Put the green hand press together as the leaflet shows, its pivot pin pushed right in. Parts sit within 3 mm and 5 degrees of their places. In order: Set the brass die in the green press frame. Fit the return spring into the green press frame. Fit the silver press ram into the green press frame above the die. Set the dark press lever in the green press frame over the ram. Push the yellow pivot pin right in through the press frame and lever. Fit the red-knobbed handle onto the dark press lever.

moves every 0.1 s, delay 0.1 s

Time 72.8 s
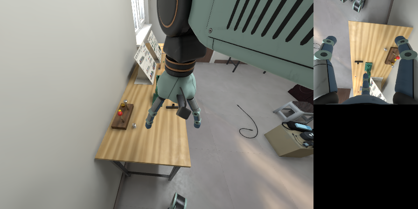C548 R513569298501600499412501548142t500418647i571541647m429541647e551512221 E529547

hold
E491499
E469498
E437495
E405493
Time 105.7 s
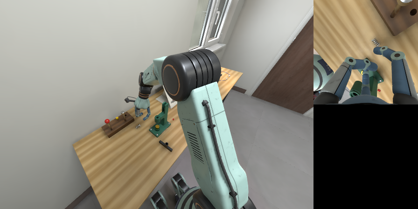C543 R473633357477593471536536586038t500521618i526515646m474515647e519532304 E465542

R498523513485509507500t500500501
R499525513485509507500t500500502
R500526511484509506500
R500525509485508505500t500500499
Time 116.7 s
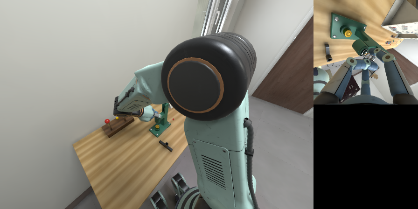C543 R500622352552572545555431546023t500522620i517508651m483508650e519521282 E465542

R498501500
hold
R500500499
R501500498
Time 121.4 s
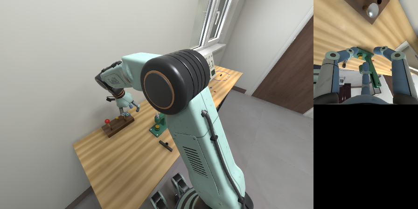C543 R461618360521596517556474579045t500470647i526515646m474515647e508530293 E465542

R464513519489492512500
R473512514492494510500
R483508509495496507500
R492504504497498504500
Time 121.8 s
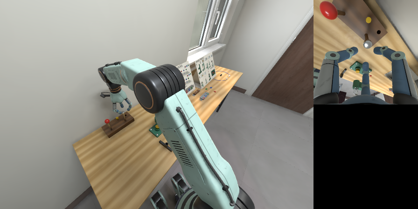C543 R446623367504600503549496587045t500470647i526515646m474515647e502541304 E465542

R497502501
hold
hold
hold
hold
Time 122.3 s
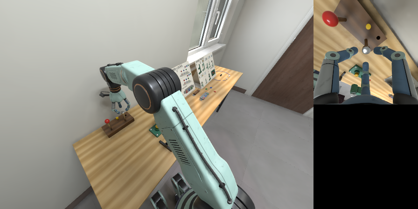C543 R443624368500600500548500588045t500470647i526515646m474515647e501543306 E465542

hold
R500507501
R500514502
R499517501
R499515500
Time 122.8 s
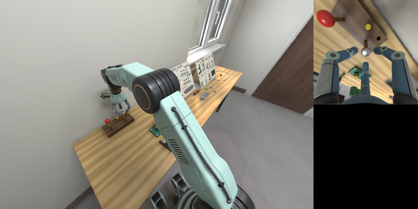C543 R443628368500600500548500588045t500470647i526515646m474515647e500544306 E465542

R500510500
R501505500
hold
R500500500
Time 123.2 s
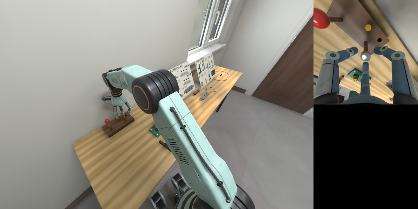C543 R443632368500600500548500588045t500470647i526515646m474515647e499545307 E465542

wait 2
Rt500513500i490495501m511494500
hold
Rt500513500i490494500m512493500
Rm506497499
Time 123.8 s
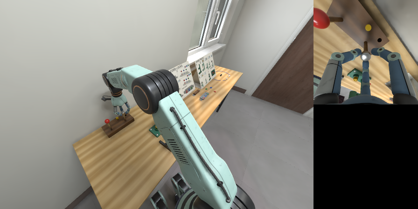C543 R443632368500600500548500588026t500481647i519511647m482511647e499545307 E465542

Rt500502499m503498499
Rt500507496i489494495m510494494
Rt500513493i482490490m517490490
Rt500516492i479489488m520489488
R500496500t500516491i478488487m521488487
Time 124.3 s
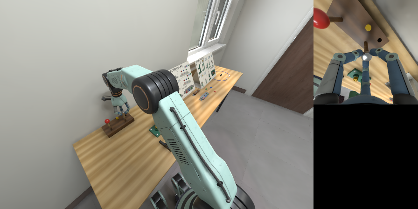C543 R443632368500600500548500588020t500483647i517510647m484509647e499545307 E465542

R500489500t500516491i478488486
R500480500m521488486
R500473500
R500477500
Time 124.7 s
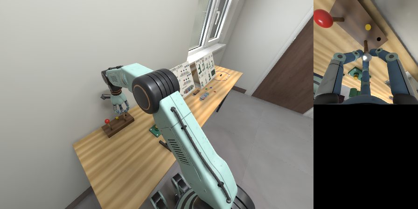C543 R443627368500600500548500588019t500484646i517510647m484509647e500544306 E465542

R500488500
hold
hold
hold
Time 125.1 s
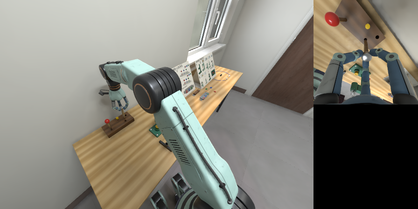C543 R443621368500600500548500588019t500484646i517509647m484509646e501543306 E465542

R508493498
R517486496500501500500
R529477493501504500500
R537471491501506500500
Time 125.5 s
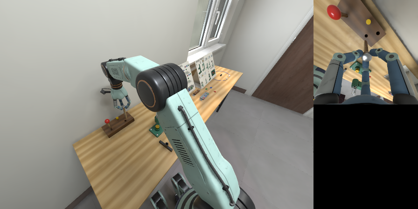C543 R448617367500600500549500587019t500484646i517509647m484509646e504540304 E465542

R541467489500507500500
R542466488500507500500
R542465488500507499500
R542466488500508499500
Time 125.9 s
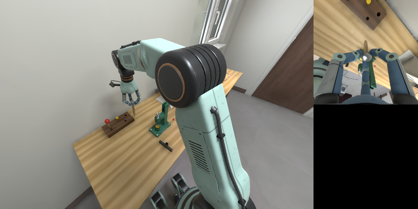C543 R466603363500600501558499581019t500484646i517509647m484509646e516527294 E465542

R545469488500508499500
R548473488500507499500
R548478487500505499500
R548482487
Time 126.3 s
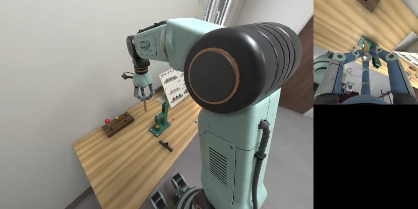C543 R486591358500600502567498575019t500484646i517509646m484509646e528519283 E465542

R538488490500501499500
R525494494
R513498497t500516492i477489486m521488487
R506499499
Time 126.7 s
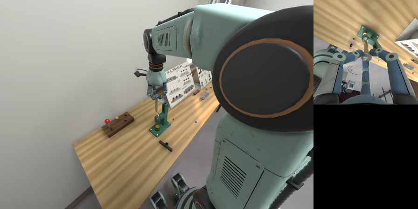C543 R501586354501600502568498573019t500484646i517509646m484509646e534515273 E465542

R502499500
hold
hold
hold
hold
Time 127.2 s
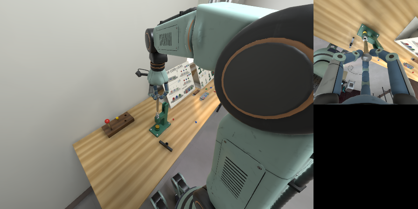C543 R502586354501600502568498574019t500484646i516510646m484509646e535514273 E465542

R499505499
R498510498500500499500
R499511499
R500512500
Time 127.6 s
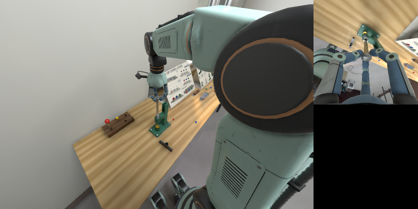C543 R501589353502600502568497574019t500484646i516510646m484509646e534515273 E465542

R500515500
R500518500
R500522500m522489487
R500525500
